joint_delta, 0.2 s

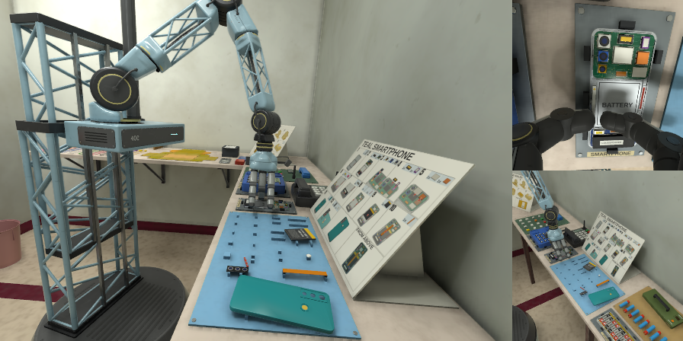R joints -41 43 -27 126 42 20 57, 552 134 18, 2 -8 -100, 23 -97 8, 5, tips 0 -15 158, 30 122 159, 0 13 160, -30 124 157. Torso joints 531. Camera 740 -684 314, -25 94 -22, 96 27 6

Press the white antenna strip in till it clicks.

R483508476498499505501501t500500500i500503497m500500500r500499501 T499
